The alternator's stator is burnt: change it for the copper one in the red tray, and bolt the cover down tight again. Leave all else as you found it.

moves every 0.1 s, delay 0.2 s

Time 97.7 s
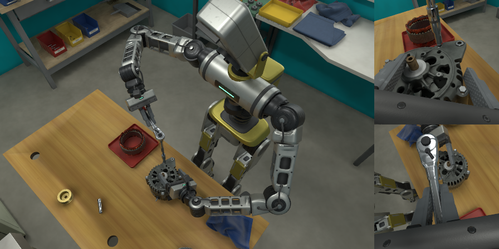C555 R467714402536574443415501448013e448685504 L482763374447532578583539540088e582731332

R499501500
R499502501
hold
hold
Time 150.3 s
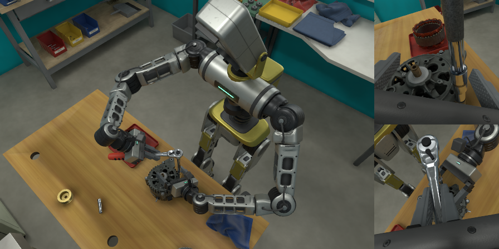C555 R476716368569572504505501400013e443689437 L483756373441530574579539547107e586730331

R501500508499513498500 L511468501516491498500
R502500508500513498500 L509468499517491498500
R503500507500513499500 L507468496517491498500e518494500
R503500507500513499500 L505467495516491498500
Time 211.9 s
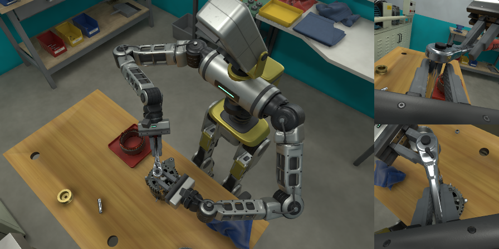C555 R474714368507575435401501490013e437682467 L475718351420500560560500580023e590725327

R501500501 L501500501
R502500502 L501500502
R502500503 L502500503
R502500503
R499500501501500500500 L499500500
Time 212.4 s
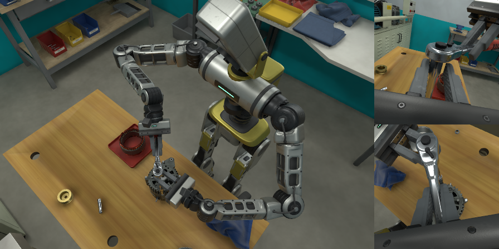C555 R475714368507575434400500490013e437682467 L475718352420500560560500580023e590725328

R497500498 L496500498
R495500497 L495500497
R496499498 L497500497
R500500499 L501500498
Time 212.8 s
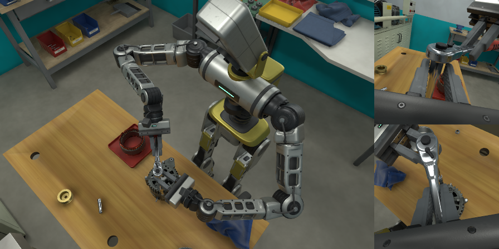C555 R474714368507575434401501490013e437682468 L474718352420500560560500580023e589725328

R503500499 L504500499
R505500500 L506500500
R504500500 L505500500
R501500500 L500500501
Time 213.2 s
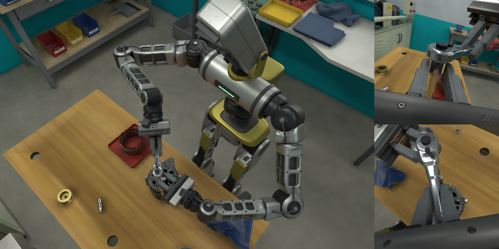C555 R475714368507575435400501490013e437682467 L475718351420500560560500580023e589725328

R498500501 L496500501
R497500501
hold
hold
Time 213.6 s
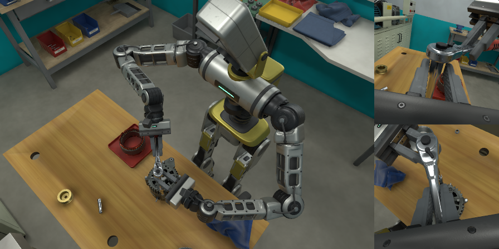C555 R475714368507575434400500490013e437682467 L475718351420500560560500580023e590725328

hold
hold
R500500499500499501500
R496500499500493501500
R492500498500487500500
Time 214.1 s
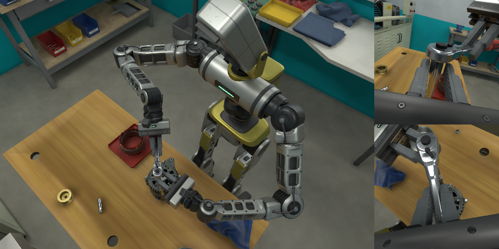C555 R474714368507575434401501490013e437682467 L475718351420500560560500580023e590725328

R489500497500484500500
R490500497500483501500 L500500499
R490500496500483501500
R490500495500484501500
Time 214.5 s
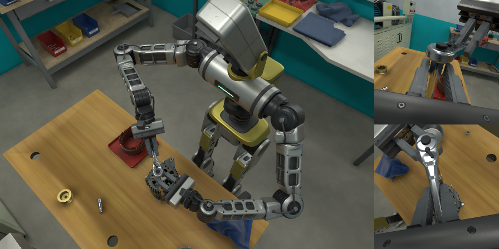C555 R472714367518575437404501473013e437683469 L474718351420500560560500580023e590725328

R491500495500484501500
R491500494500484501500
R492500493500483501500
R492500493500483501500
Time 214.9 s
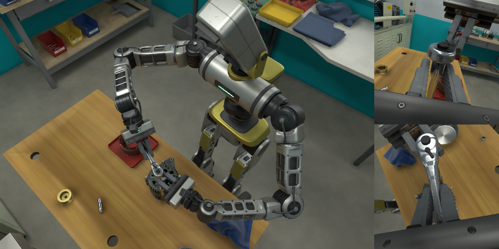C555 R467714365535575445415501447013e437684467 L475718351420500560560500580023e590725328

R493500493500484501500 L501500499
R493500492500484501500
R494500492500484501500
R494500491499483501500
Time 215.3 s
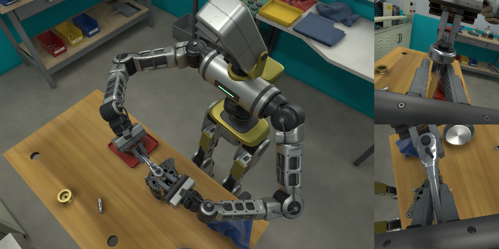C555 R464714363547575454429501429013e437686459 L475718351420500560560500580023e590725327

R494500491499483500500
R495500491500485500500
R498500495500493501500
R500500500499501501500 L500501501
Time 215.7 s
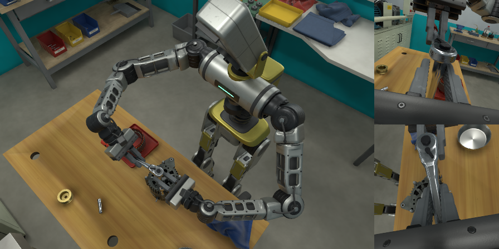C555 R461714359557575468450501413013e439686447 L475718351420500560560500580023e590725327

R500501502
L499500501
hold
hold
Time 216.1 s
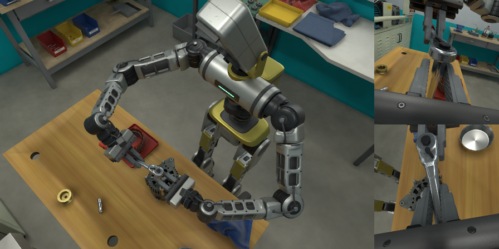C555 R461714359559575470454500411013e440686445 L475718351420500560560500580023e590725328

R500498500 L500498499
R500497500500502501500 L500496499
R502496503500507501500e496495512
R504497507500513501500
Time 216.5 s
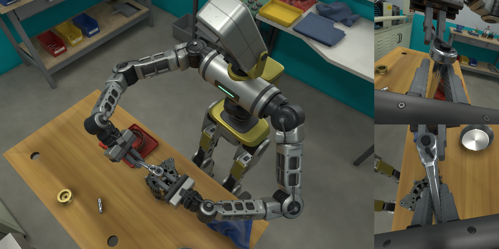C555 R461714358559575470454501411013e440686445 L474718351420500560560500580023e589725328

R505498509499516500500
R505498508499515499500
R503500505500509499500 L500502500
R502502502 L500504500
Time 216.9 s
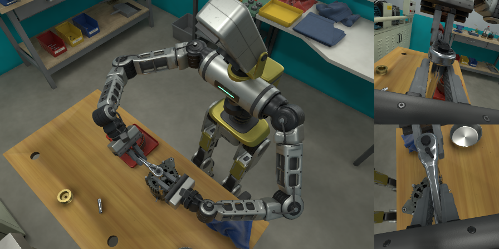C555 R462714361551576459438500422013e438685453 L474717351420500560560500580023e589725327

hold
hold
hold
R501499501 L500498500
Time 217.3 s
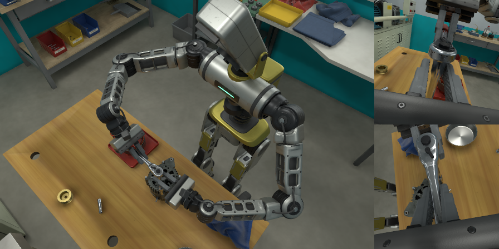C555 R463714362549575456434500425013e437685457 L474718351420500560560500580023e589726327

R502498501 L500497500
R502499501 L501499500
R501501500 L501502500
hold
L500502500
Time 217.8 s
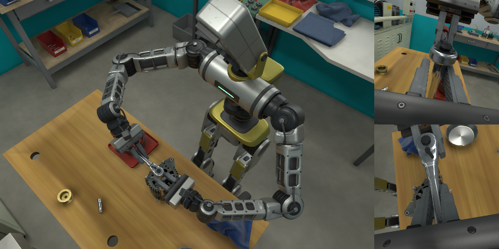C555 R463714362549575457434500425013e437685457 L475718351420500561561500580023e590725327

hold
L500500500
hold
R500498500 L500497500
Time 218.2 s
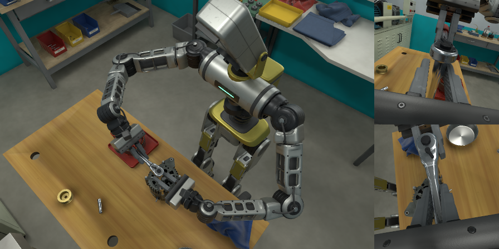C555 R463714362549575456434500425013e437685457 L475718351420500560560500580023e590726327

R501497501 L500496500
R503496502500504500500
R504497504500508500500
R503499504500506499500 L500501500
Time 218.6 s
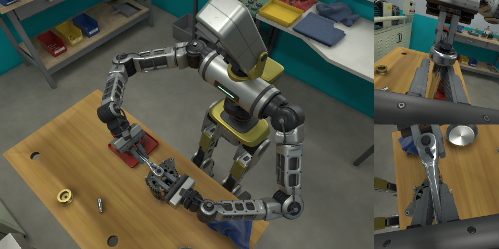C555 R464714362549576456433500426013e437685457 L475717351420500561561500580023e590725327

R501502502 L500503500
hold
L500502500
hold
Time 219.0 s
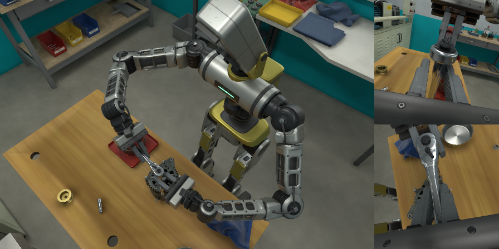C555 R464714363546575453428500431013e437685461 L475718351420500560560500580023e590726327

hold
R500499499 L500498499
R500498499 L500496499
R500499499 L500498500
R500501500 L500502500
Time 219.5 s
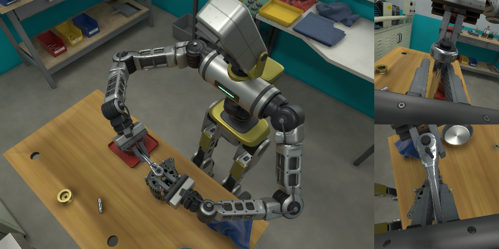C555 R464714363546575453428501431013e437685461 L475718351420500560560500580023e589726327

hold
hold
L500501500
hold
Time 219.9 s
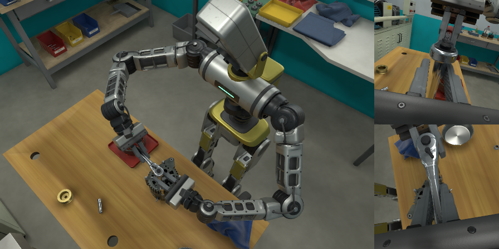C555 R464714363546575453428501431013e437685460 L474718351420500560560500580023e589726327

L500500500
R500499500 L500498500
R499497500 L500496500
R499499499 L500499500
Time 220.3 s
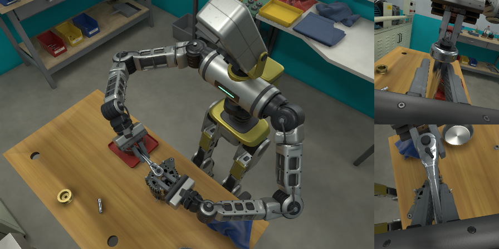C555 R464714363546575453428501431013e437685460 L474718351420500560560500580023e589726328

R500501499 L500502500
L500503500
hold
R500501500
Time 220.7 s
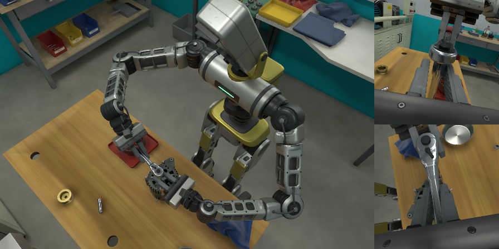C555 R464714363546575453428501431013e437685460 L474718351420500560560500580023e589726327

hold
hold
R498500500 L499499500
R497500500 L497499501
R496500499 L496499500
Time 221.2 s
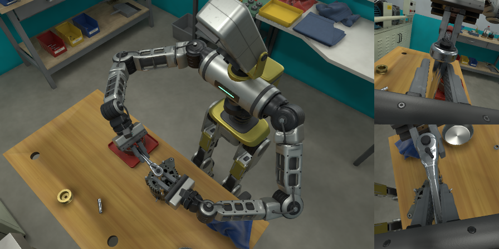C555 R464714363546575453428501431013e437685460 L474718351420500560560500580023e589726327

hold
R500499499 L501500499
R503499500 L504500500
R505499500 L506500500
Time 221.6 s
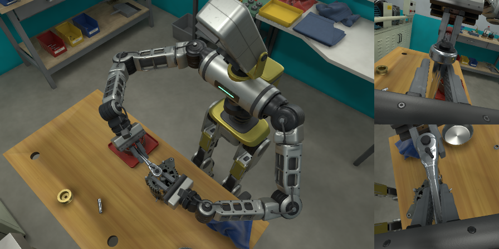C555 R463714363547575453428502430013e437685460 L473718351420500560560500580023e588726327

R504498501 L505500500
R501499502 L500500501
R498499503 L496500503
R496499504 L496500504
